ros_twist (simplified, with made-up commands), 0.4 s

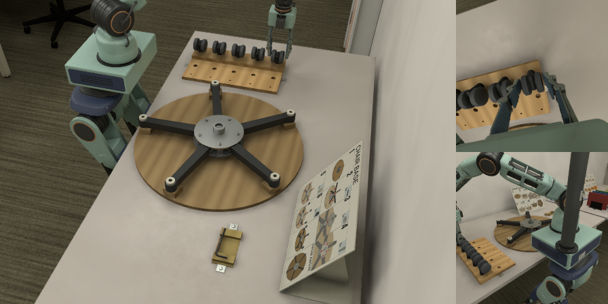R 523 376 72, 0 0 -100, 100 1 0, 57. Base. Camera 724 -1263 1116, -17 69 -70, 97 25 1

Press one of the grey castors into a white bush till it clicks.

twist: {linear: {x: -0.001, y: -0.002, z: -0.016}, angular: {x: 0.00, y: 0.00, z: 0.00}}
gripper: {position: 0.057}
cmd_vel: {linear: {x: 0.000, y: 0.000}, angular: {z: 0.000}}
